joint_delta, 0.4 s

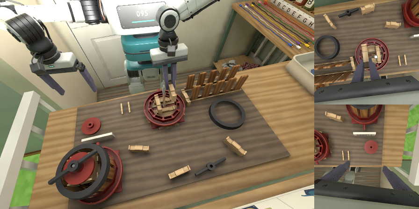R joints 119 64 -103 112 -73 97 -132, 400 -301 219, 0 0 -100, 0 -100 0, 128. L joints 132 24 -118 118 -70 67 90, 401 90 193, 20 3 -98, 14 -99 0, 17. Torso joints 378. Base. Camera 797 26 664, -54 0 -84, 8 100 -5

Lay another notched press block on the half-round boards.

R499500500501499499501500 L436466433526392413575483 T501 B500500500
